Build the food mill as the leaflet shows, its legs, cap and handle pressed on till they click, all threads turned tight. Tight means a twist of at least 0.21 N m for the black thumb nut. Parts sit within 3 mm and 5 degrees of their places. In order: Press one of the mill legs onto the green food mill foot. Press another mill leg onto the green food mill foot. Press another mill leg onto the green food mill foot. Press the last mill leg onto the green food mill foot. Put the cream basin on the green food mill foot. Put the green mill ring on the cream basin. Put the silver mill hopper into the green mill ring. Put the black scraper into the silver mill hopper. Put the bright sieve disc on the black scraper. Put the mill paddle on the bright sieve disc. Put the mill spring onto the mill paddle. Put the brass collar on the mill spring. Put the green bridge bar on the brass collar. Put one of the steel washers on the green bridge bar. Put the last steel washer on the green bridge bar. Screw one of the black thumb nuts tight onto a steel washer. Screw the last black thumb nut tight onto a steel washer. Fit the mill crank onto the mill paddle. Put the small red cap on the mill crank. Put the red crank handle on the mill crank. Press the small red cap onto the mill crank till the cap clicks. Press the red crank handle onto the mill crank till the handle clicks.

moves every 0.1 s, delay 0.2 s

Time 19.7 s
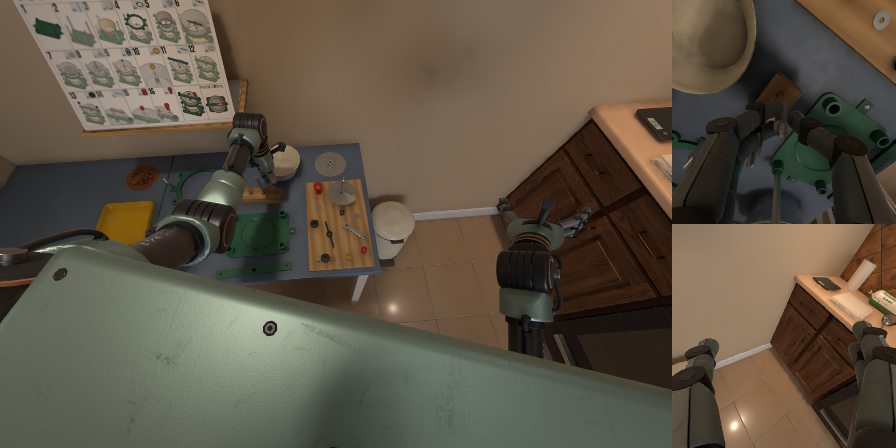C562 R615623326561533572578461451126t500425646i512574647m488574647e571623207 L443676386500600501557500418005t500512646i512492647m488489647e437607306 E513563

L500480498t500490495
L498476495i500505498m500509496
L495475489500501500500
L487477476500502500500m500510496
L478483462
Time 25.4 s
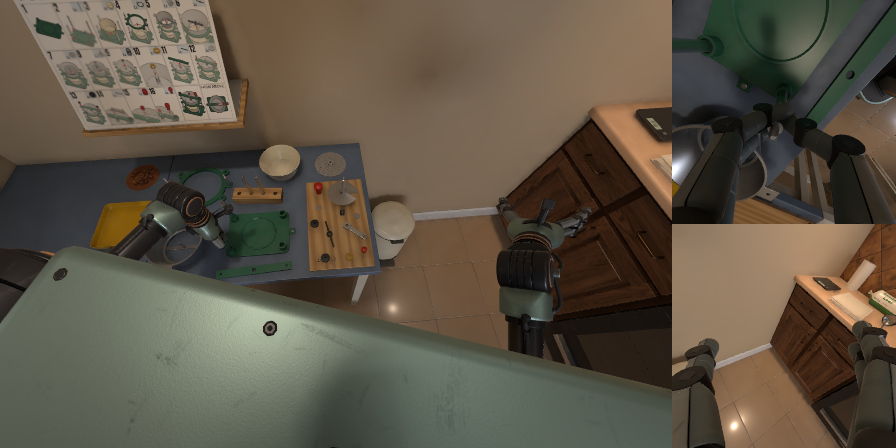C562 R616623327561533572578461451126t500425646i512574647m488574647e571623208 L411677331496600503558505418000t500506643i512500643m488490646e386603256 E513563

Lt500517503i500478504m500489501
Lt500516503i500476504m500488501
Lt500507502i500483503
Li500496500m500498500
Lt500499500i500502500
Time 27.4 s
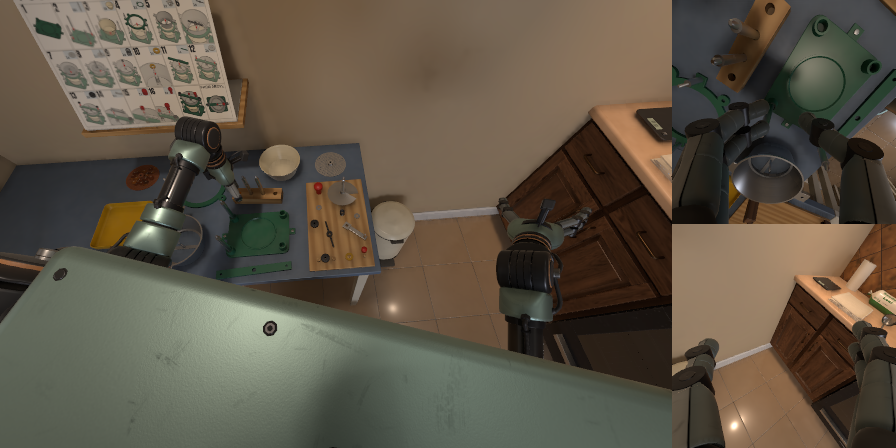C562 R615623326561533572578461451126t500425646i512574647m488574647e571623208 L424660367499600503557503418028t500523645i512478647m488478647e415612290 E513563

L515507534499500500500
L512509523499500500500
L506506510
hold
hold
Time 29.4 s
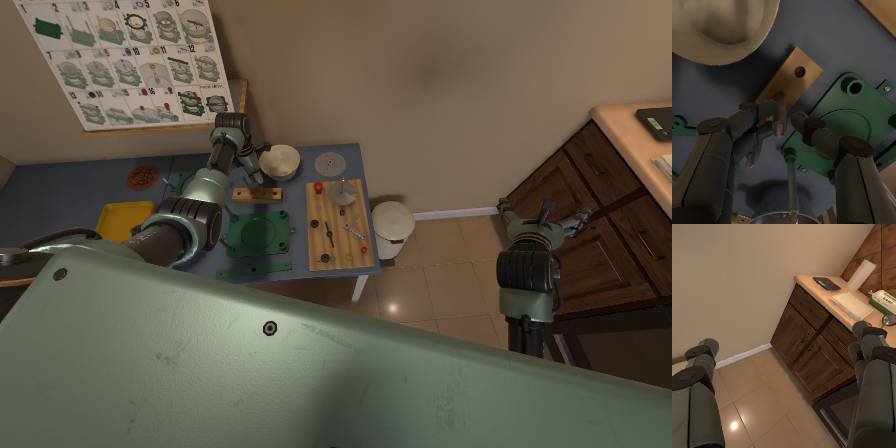C562 R615623326561533572578461451126t500425646i512574647m488574647e571622207 L432677386500600500558500418010t500514645i512488647m488486647e430605307 E513563

Lt500499499i500502499m500501499
Lt500496498i500503498m500504498
L500497499t500492496i500506497m500507497
L500489499t500489495i500507496m500509496
L500480498i500506497
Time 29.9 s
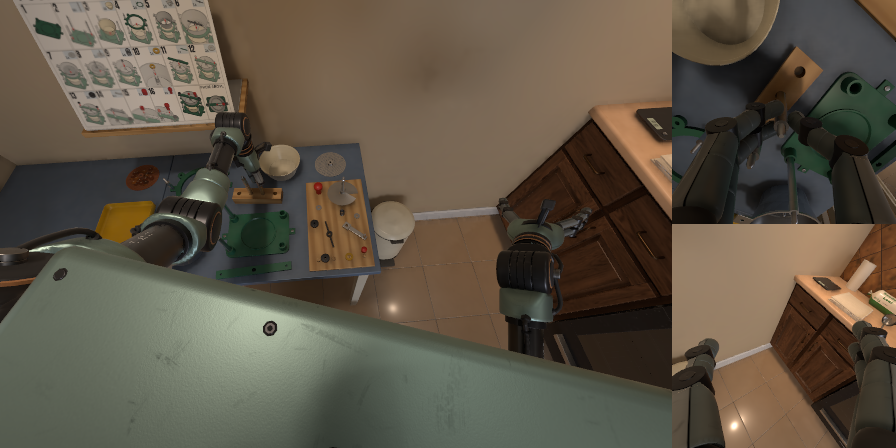C562 R615623326561533572578461451126t500425646i512574647m488574647e571623207 L432676386500600500558500418004t500512645i512492647m488489647e430605307 E513563

L502473495500501501500m500510496
L507472490i500503499
L519476479500501500500
L530483468
L536493462
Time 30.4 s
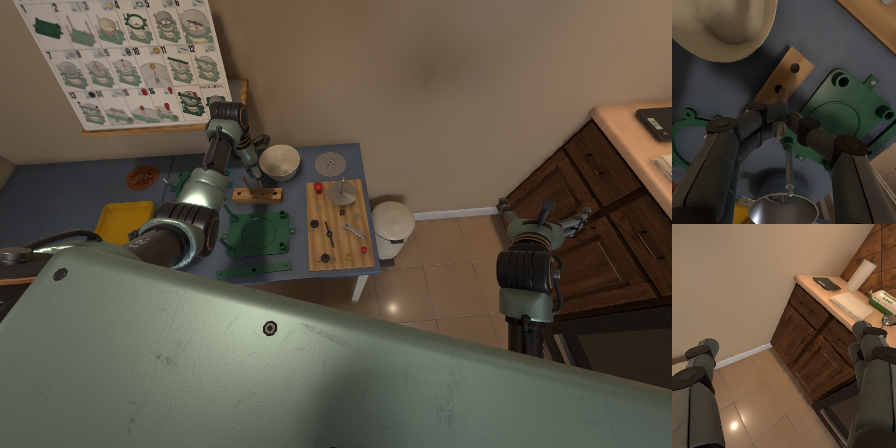C562 R615623326561533572578461451126t500425646i512574647m488574647e571622207 L434665383499600500557501418001t500510645i512495645m488489646e429609301 E513563

L536503462500499499500
L528513470
L516516482
L507510492499499500500
hold
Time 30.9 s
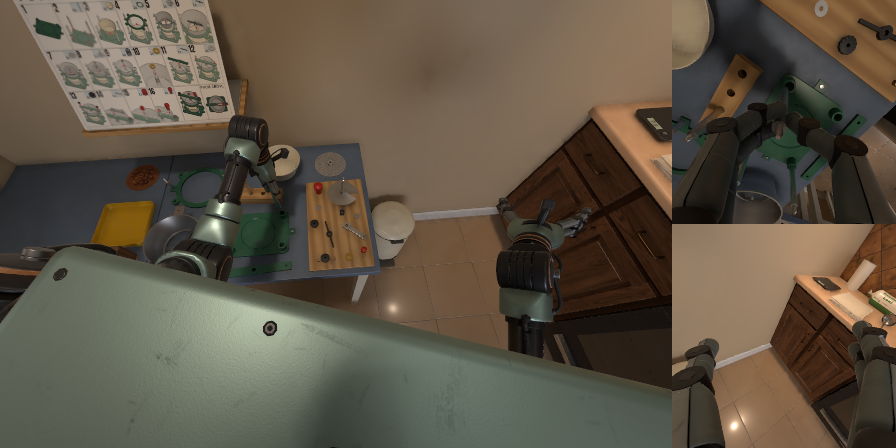C562 R615623326561533572578461451126t500425646i512574647m488574647e571623208 L451666366500600501557501418001t500510645i512495645m488489646e436619288 E513563

hold
L500499499
L500500499
L500503500502500502500
L500505501503500503500
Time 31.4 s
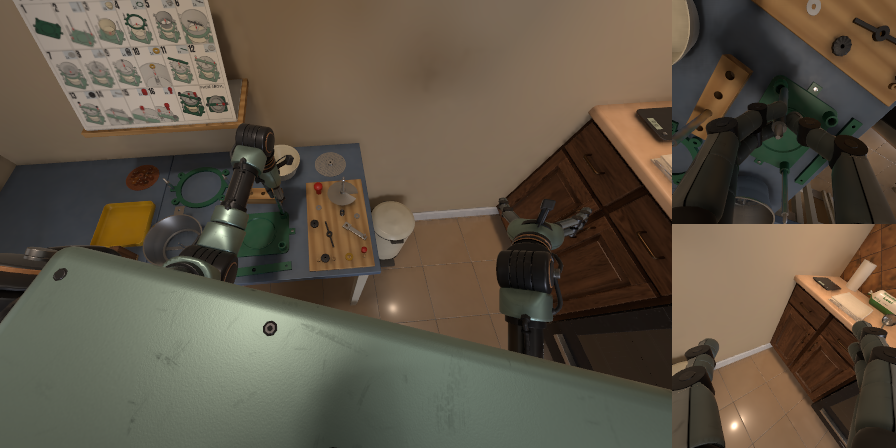C562 R615623326561533572578461451126t500425646i512574647m488574647e571623207 L452668365500600500558500418001t500510645i512495645m488489646e437619287 E513563

L500506500502500503500
L500506499
L499505499i500502499m500511495
L499504499
L499503499
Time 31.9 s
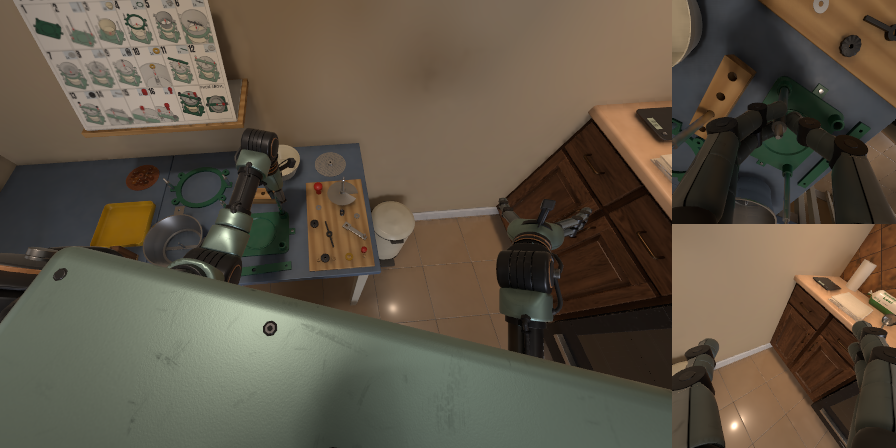C562 R615623326561533572578461451126t500425646i512574647m488574647e571623207 L452671365496600503558504418001t500510645i512495645m488489646e438620286 E513563

L500503499
L500504499
L500504499
hold
hold
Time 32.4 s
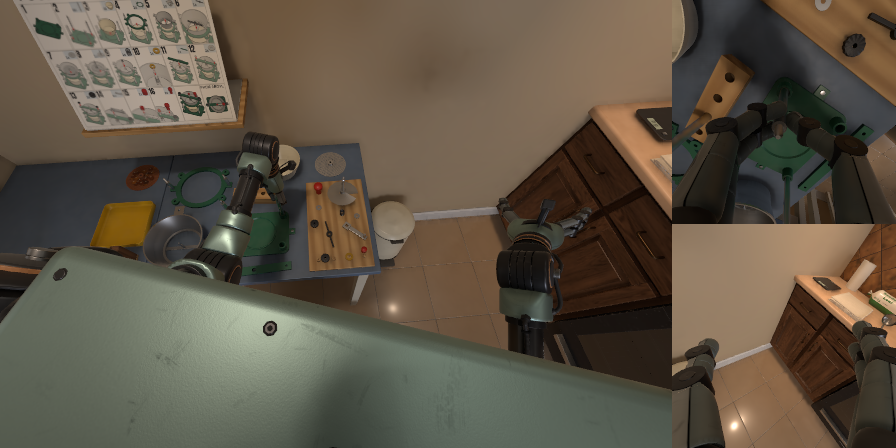C562 R615623326561533572578461451126t500425646i512574647m488574647e571623207 L452674365496600503558504418001t500510645i512494645m488489646e439620286 E513563

hold
L500500499t500483491i500508497m500517492
L500501499t500474484i500516493m500525487
L500502499t500471482i500518491m500527485
L500502499i500514492m500529484
L500504499i500517489m500525487
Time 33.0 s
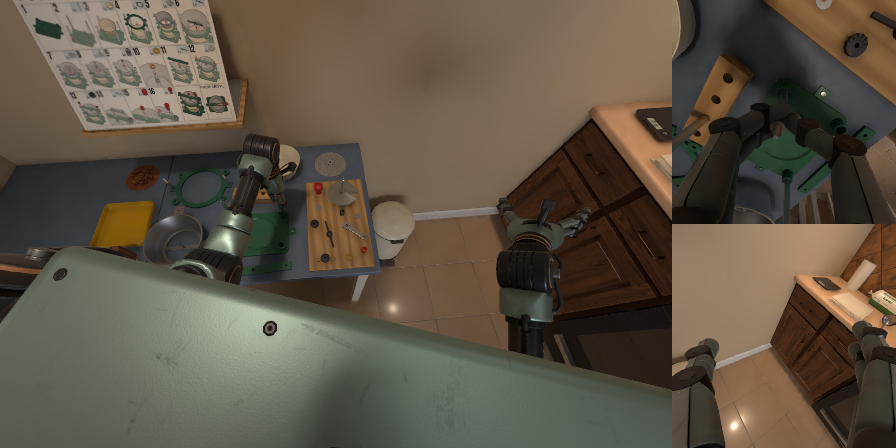C562 R615623326561533572578461451126t500425646i512574647m488574647e571623207 L452675365496600503558504418000t500506643i512499644m488490646e439620286 E513563

L500506499
L500508499i500517490
L500509499
L500509498
hold
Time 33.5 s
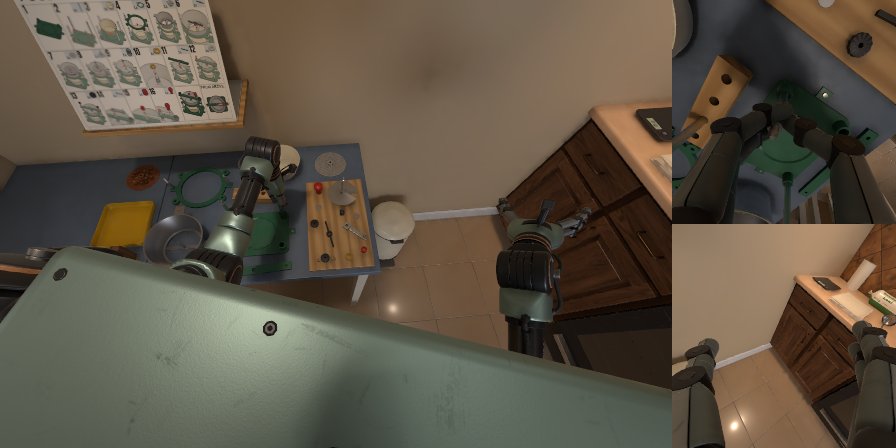C562 R615623327561533572578461451126t500425646i512574647m488574647e571623208 L452677366496600503558505419000t500506643i512500643m488490646e439620287 E513563

hold
hold
L500504501
L500501501
L500498502
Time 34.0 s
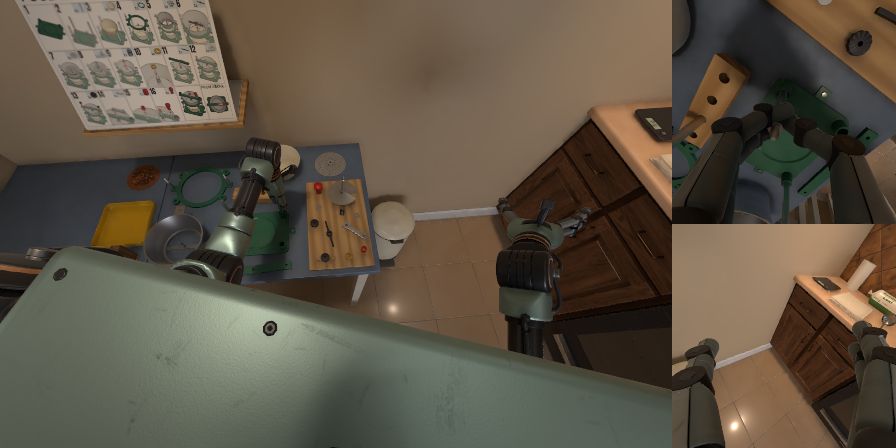C562 R615623327561533572578461451126t500425646i512574647m488574647e571623209 L452677366495600503558505419000t500506643i512501643m488490646e439620287 E513563

L500496502
hold
L500496502
hold
hold
L500498502
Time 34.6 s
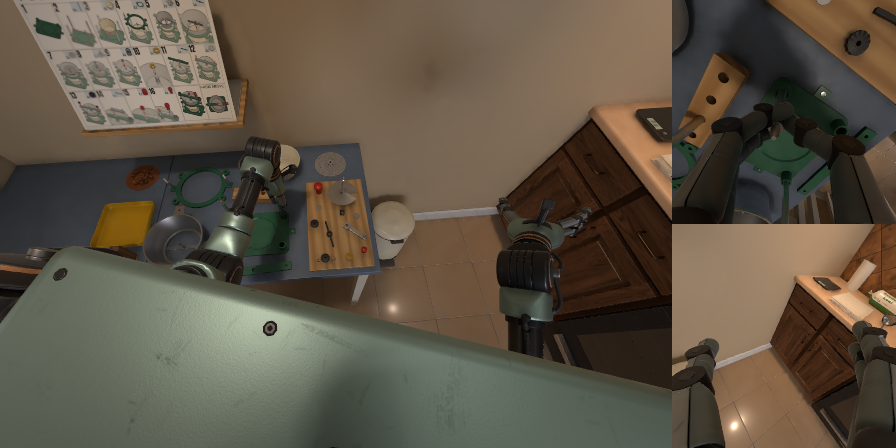C562 R615623326561533572578461451126t500425646i512574647m488574647e571623208 L452677365496600502558504418000t500506643i512501643m488490646e439620286 E513563

L500499502t500475484i500515491
Lt500484490i500507495m500517492
Lt500501499i500491501m500501498
Lt500515502i500480503m500491500
Lt500517503i500477504m500489501
Lt500517503i500475505m500488501
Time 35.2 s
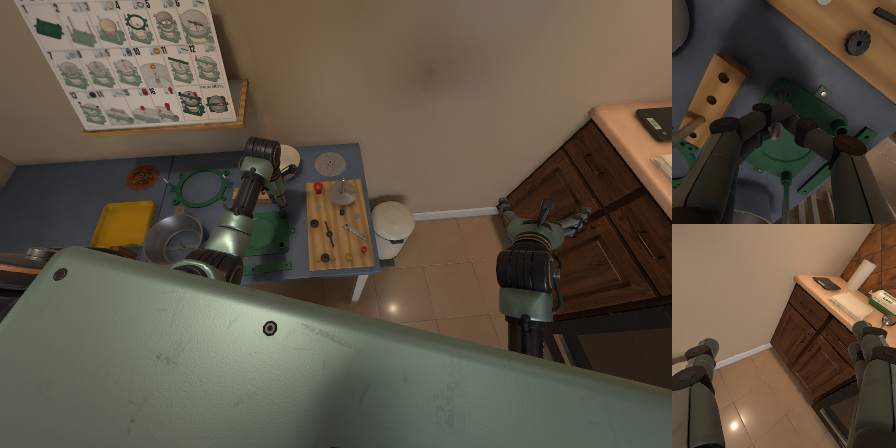C562 R615623326561533572578461451126t500425646i512574647m488574647e571623208 L452677365496600502558504418000t500509643i512498642m488488645e439620286 E513563

Lt500507501i500481503m500491501
Lt500501500i500496501m500497500
Li500502500m500501500
Li500505500
hold
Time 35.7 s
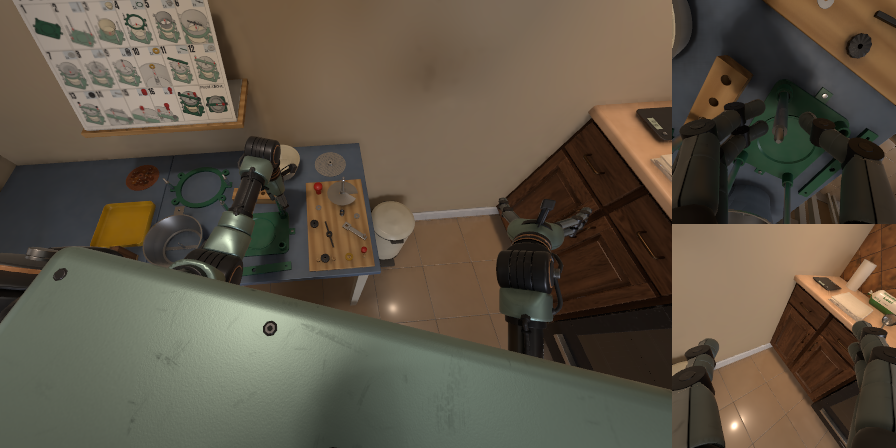C562 R615623326561533572578461451126t500425646i512574647m488574647e571623207 L452677365496600503558504418029t500523645i512475647m488477646e439620285 E513563

L500493499
L500482498
L499474499
L497470501
L487471507501500500500t500501500i500499500m500499500
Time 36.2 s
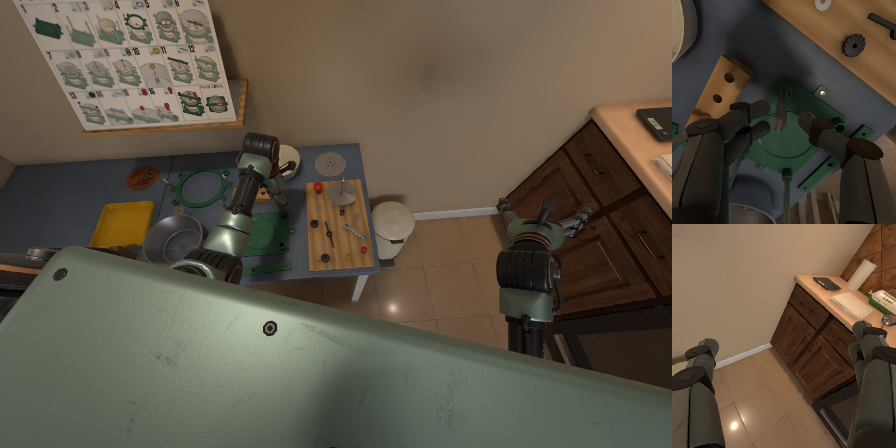C562 R615623326561533572578461451126t500425646i512574647m488574647e571623207 L452670365496600503558505418026t500522645i512479647m488479646e438620286 E513563

L473477515501501501500
L462484522501501501500
L457490526
L458497526499501499500
L458502528499501498500
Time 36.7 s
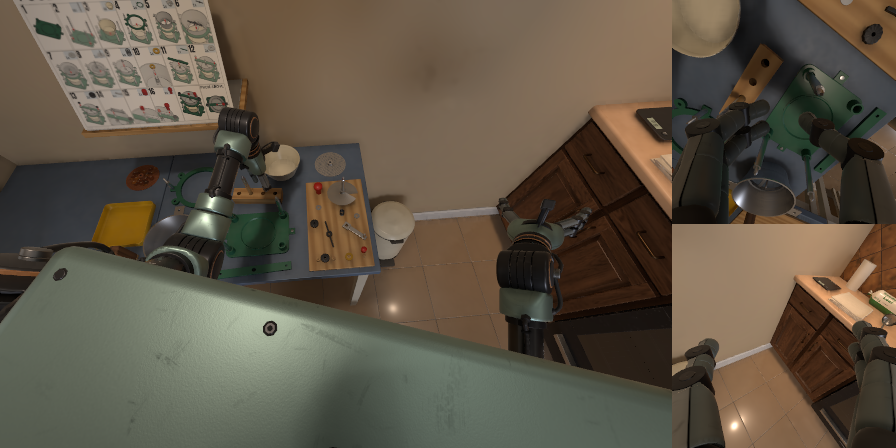C562 R615623326561533572578461451126t500425646i512574647m488574647e571623207 L437660374495600504557506418028t500523645i512478647m488478646e427614294 E513563

L466507523498500498500
L476510517498499497500
L487508510498499497500
L495503503
hold
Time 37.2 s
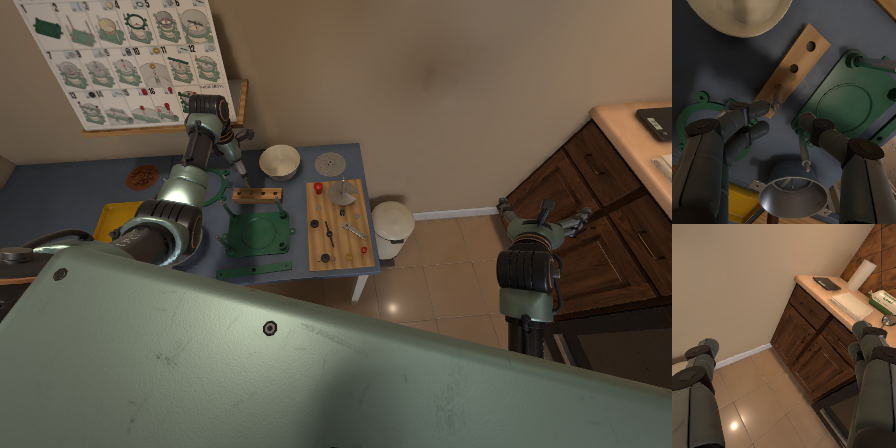C562 R615623326561533572578461451126t500425646i512574647m488574647e571622207 L421664386500600500557499418028t500523645i512478647m488478646e422604306 E513563

hold
hold
L502510498
L503520499501500501500
L502524499
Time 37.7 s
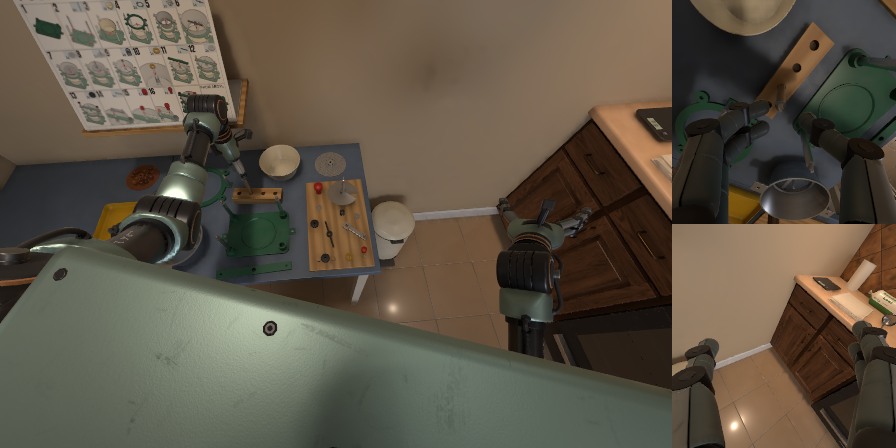C562 R615623326561533572578461451126t500425646i512574647m488574647e571623207 L421666386500600500557500418028t500523645i512478647m488478646e422604306 E513563

L501521499t500496500i500505500m500504500
L501515498t500495500i500506500m500505500
L500509498
Lt500495500i500506500m500505500
L500500499t500495500i500506500m500505500
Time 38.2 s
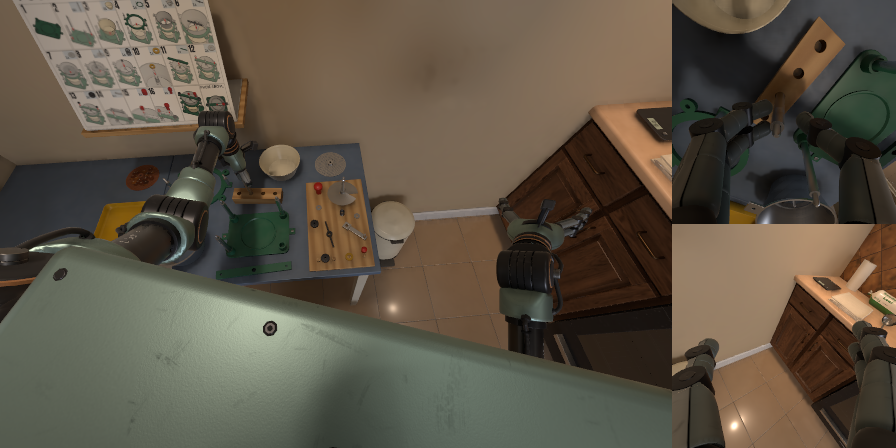C562 R615623326561533572578461451126t500425646i512574647m488574647e571622207 L421676386500600500557501418020t500519645i512483647m488482646e425604307 E513563

Lt500495500i500506500m500505500
Lt500495500i500506500m500505500
Lt500495500i500506500m500505500
Lt500495500i500506500m500505500
Lt500499500i500501500m500501500
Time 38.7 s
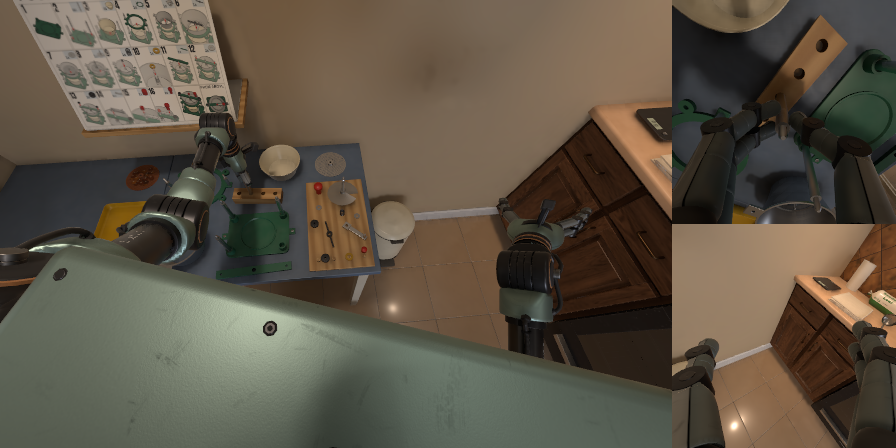C562 R615623326561533572578461451126t500425646i512574647m488574647e571622207 L421677386500600501557501418007t500513646i512490647m488488647e425604307 E513563

Lt500496498i500503498m500504498
L500497499t500492496i500505497m500507496
L500490499t500490495i500507496m500509496
L500481498
L501476495500499500500t500491496i500503499m500511496
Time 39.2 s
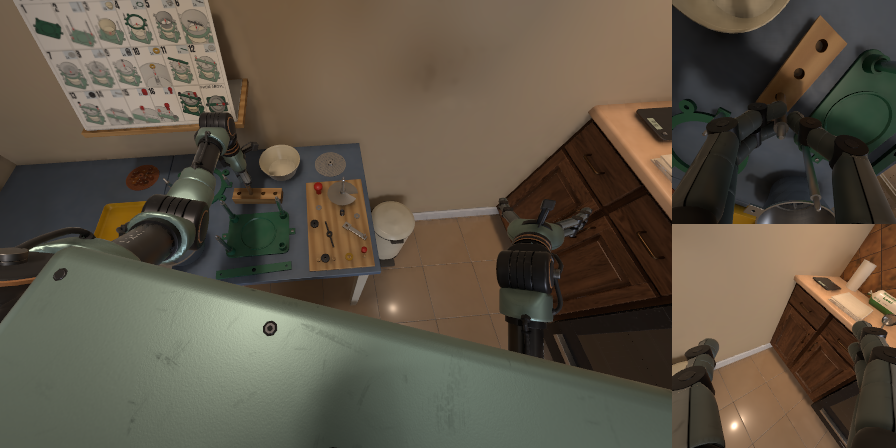C562 R615623326561533572578461451126t500425646i512574647m488574647e571623207 L421675386500600501557501418001t500510645i512496645m488488647e425604306 E513563

L505475489i500501500
L512478476500498501500
L519483464500497501500
L525489458
L528493456
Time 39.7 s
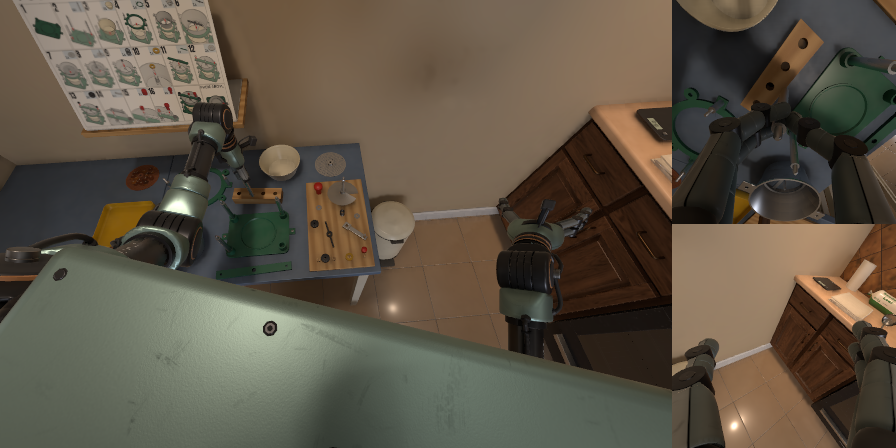C562 R615623326561533572578461451126t500425646i512574647m488574647e571622207 L426664376498600501560502420000t500509644i512498644m488488647e420611296 E513563

L529497456500500499500
L529499457500501499500
L529500456500501499500
L530502456500501499500
L529504457500501499500m500513495
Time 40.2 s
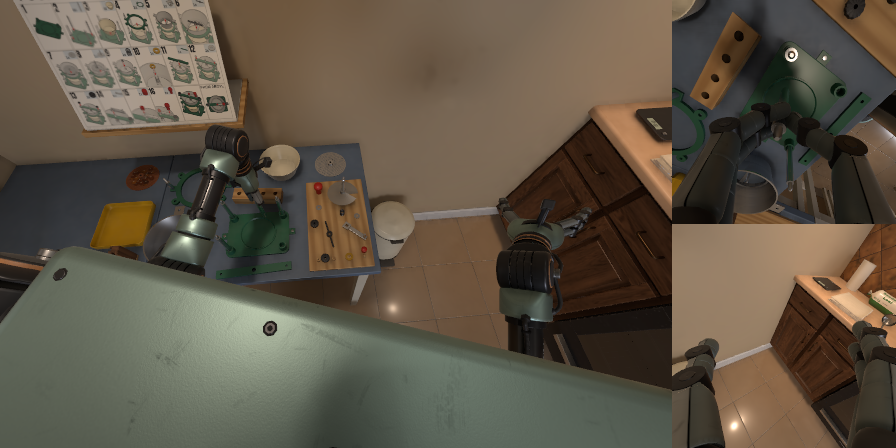C562 R615623326561533572578461451126t500425646i512574647m488574647e571623207 L442662353499600502559502419000t500509644i512498644m488488647e423620276 E513563

L527507459
L520510468499502500500
L513512478
L506508489498501500500
L501503496
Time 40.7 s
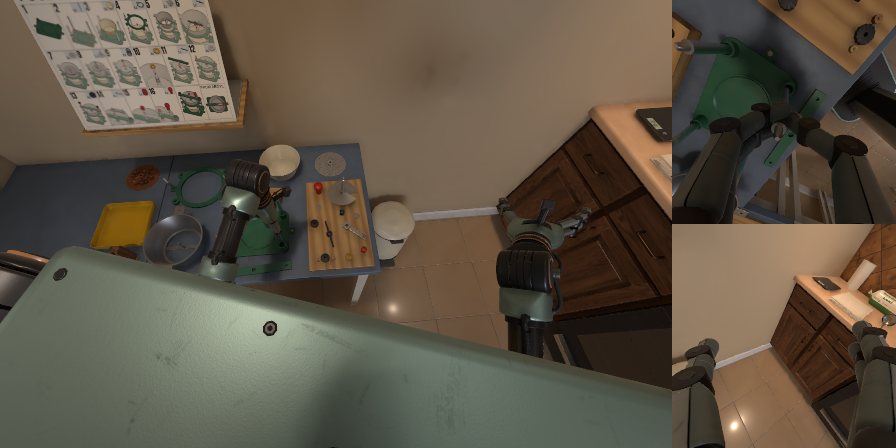C562 R615623327561533572578461451126t500425646i512574647m488574647e571623208 L454667335500600502557502418000t500509644i512498644m488488647e434626259 E513563

Li500500501
hold
L500499499501500501500
L501502500502500503500
L502505501503500505500
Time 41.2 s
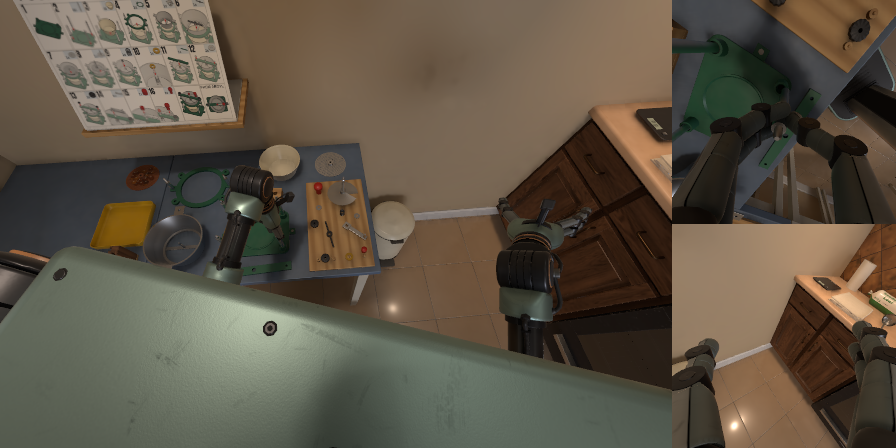C562 R615623326561533572578461451126t500425646i512574647m488574647e571623208 L455668334499600501557501418000t500509644i512498645m488488647e436626258 E513563

L501506501502500504500
L500506500
L499505500500500501500
L499504499
L500504499
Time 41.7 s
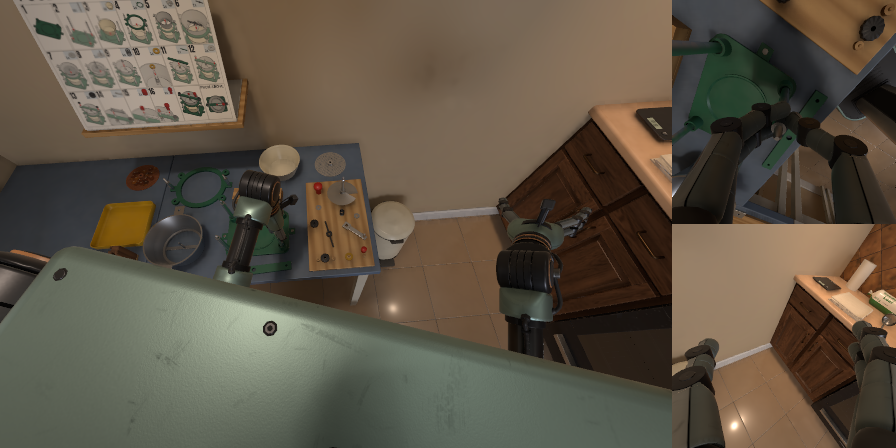C562 R615623326561533572578461451126t500425646i512574647m488574647e571623208 L455671335494600503557506418000t500509644i512498645m488488647e440626256 E513563

L500504499
L500504499
L499504499
hold
hold
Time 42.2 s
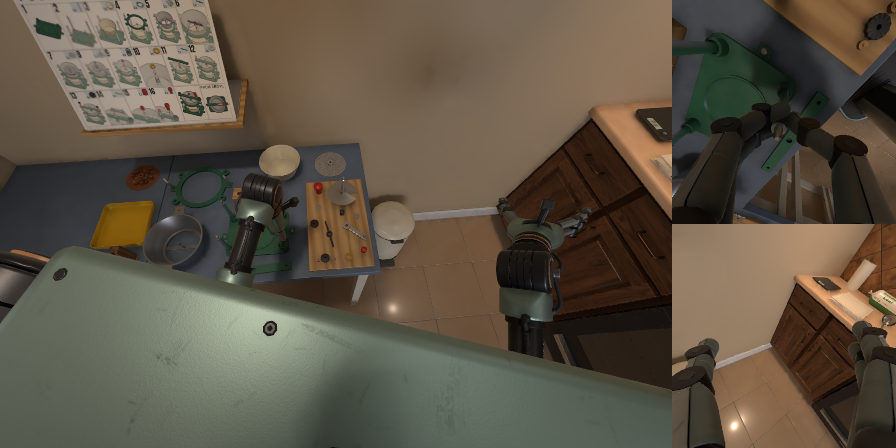C562 R615623326561533572578461451126t500425646i512574647m488574647e571623208 L455674335494600503557506418000t500509644i512498645m488488647e440626256 E513563

Lt500493497i500500499m500513494
L500499499
Lt500490496i500503499m500516493
L500500499t500480490i500510495m500523489
L500501499t500473483i500516491m500529484
L500502499i500517489
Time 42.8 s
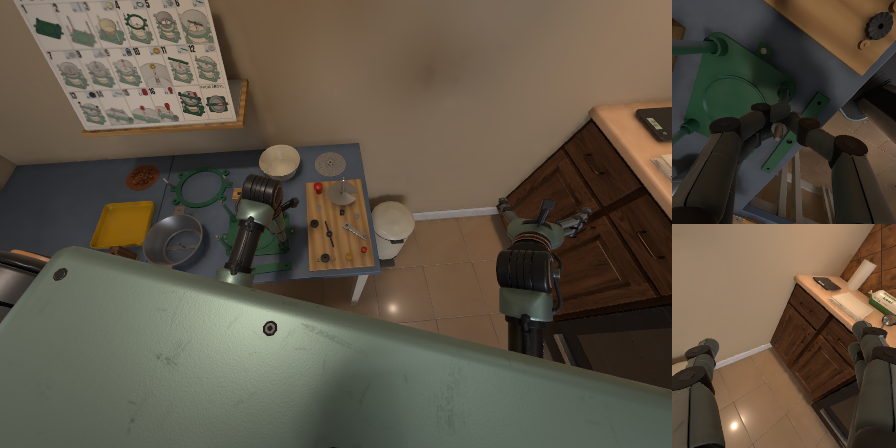C562 R615623326561533572578461451126t500425646i512574647m488574647e571623208 L455674335494600503557506418000t500509644i512499644m488488647e441626256 E513563

L499503499i500516490m500530483
L499505499t500475484i500514491
L500506499
L500507499t500475485i500513492
L500509498
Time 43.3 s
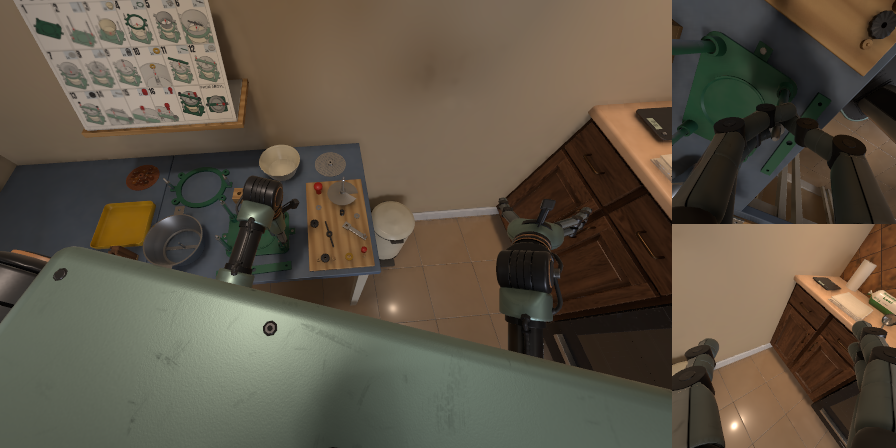C562 R615623326561533572578461451126t500425646i512574647m488574647e571623208 L455676335493600503557506418000t500507643i512503642m488488646e441626256 E513563

L499509498
hold
L500508499t500474483m500527487
hold
hold
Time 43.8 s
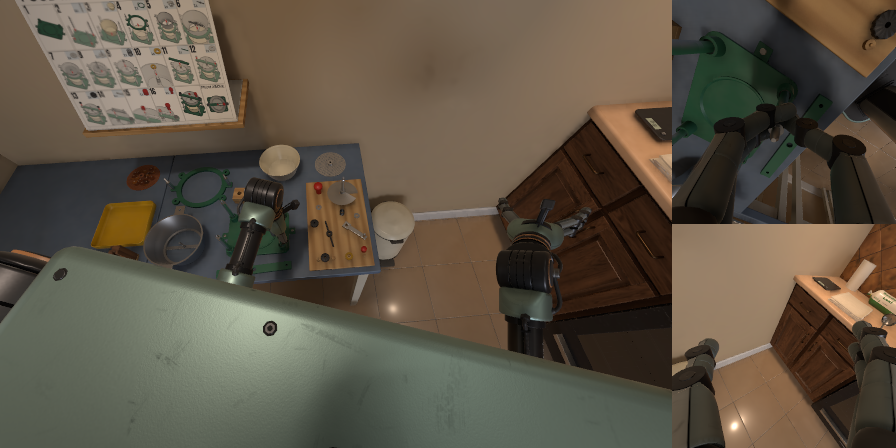C562 R615623327561533572578461451126t500425646i512574647m488574647e571623209 L455677335493600504557507418000t500507643i512503642m488488646e441626257 E513563

L499504500
L499501500
L500498500
L500495500
hold
hold
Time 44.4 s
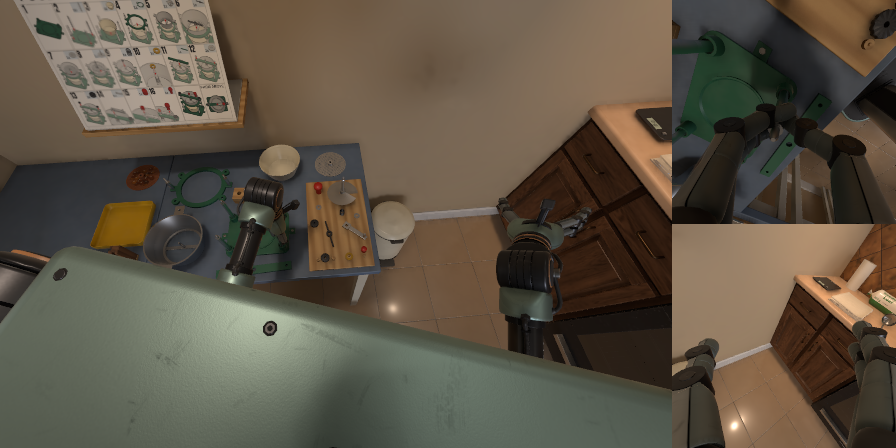C562 R615623327561533572578461451126t500425646i512574647m488574647e571623208 L455677334493600503557506418000t500506643i512503642m488487647e441626256 E513563

hold
L500498500
L500499500t500480488i500510494m500522490
Lt500493496i500504498m500508497
Lt500501500i500499500m500499500
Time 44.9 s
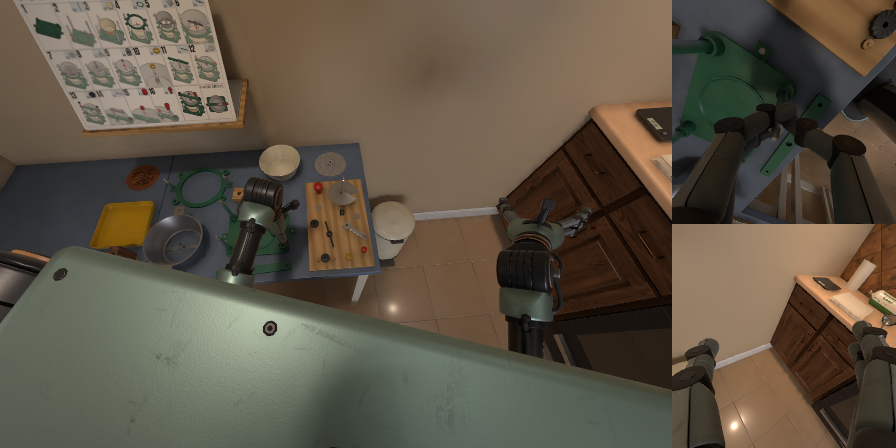C562 R615623326561533572578461451126t500425646i512574647m488574647e571623208 L455677335493600503557506418000t500506643i512503642m488487647e441626256 E513563

Lt500502500i500498500m500498500
L500499499t500502500i500497500m500496500
Lt500503500i500496500m500496500
Lt500510501i500483503m500491499
Lt500510501i500481504m500491499
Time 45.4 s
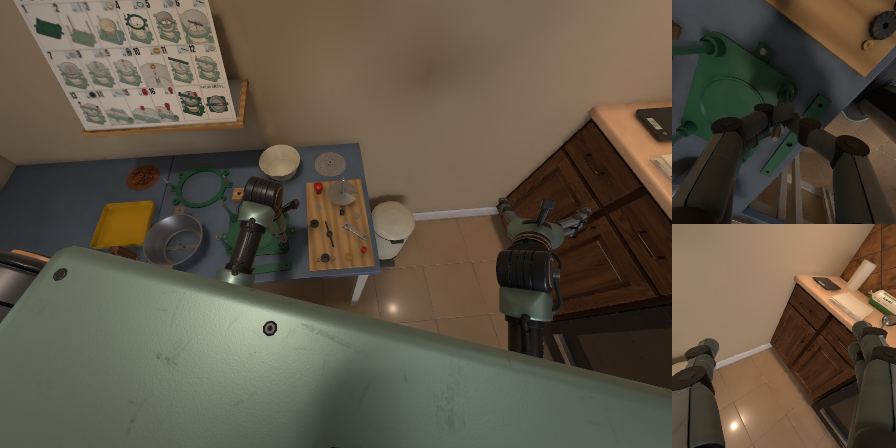C562 R615623327561533572578461451126t500425646i512574647m488574647e571623208 L455676335494600503557506418001t500510644i512501642m488483647e441626256 E513563

Lt500509501i500483503m500496499
Lt500505501i500490502m500501500
hold
Li500497501
L499500499
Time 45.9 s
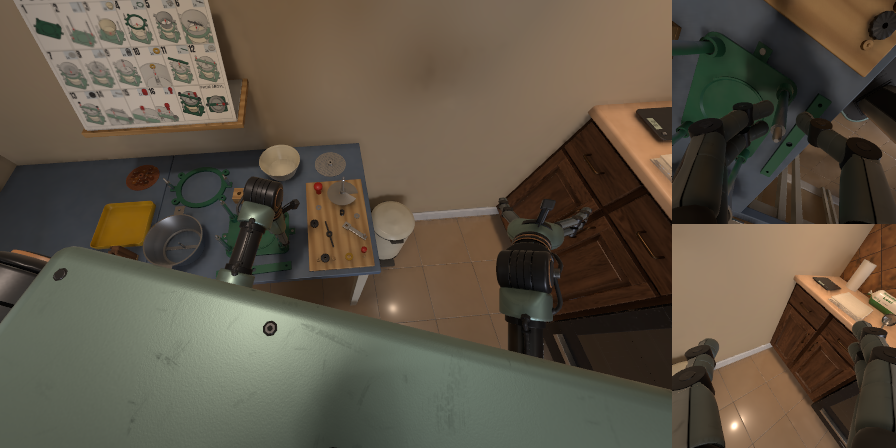C562 R615623326561533572578461451126t500425646i512574647m488574647e571623208 L455676335494600503557506418024t500521645i512481646m488479647e441626256 E513563

hold
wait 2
L500488498
L501477498501500500500
L502471500502500500500
L501471504505501502500
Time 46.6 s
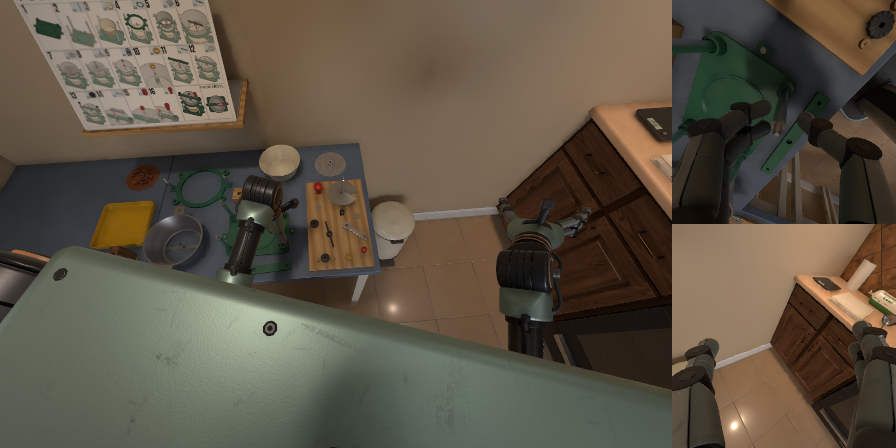C562 R615623326561533572578461451126t500425646i512574647m488574647e571623208 L455672334494600504557507418025t500522645i512480647m488479647e441626256 E513563

L501476515511504504500
L502481527516505506500
L503487538520506507500
L503492545523507507500
L503497547523507508500
